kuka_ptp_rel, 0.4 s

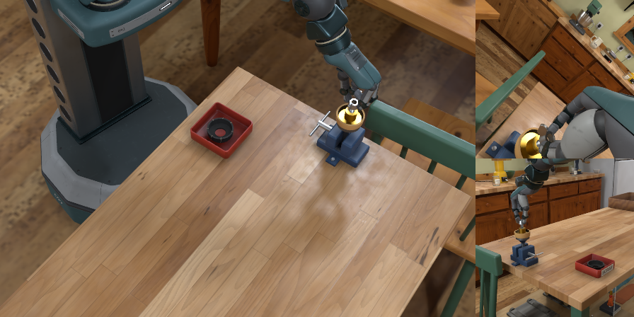R joints -10 35 68 40 0, 740 132 161, 0 0 -100, 99 16 0, 5, tips 15 34 123, 16 62 124, 6 45 63. Torso joints 490. Camera 1205 -592 1165, -42 38 -83, 65 76 2

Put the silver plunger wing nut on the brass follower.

PTP_REL {A1 -0.03, A2 0.22, A3 1.03, A4 -1.26, A5 0.03}
GRIP(0.0)
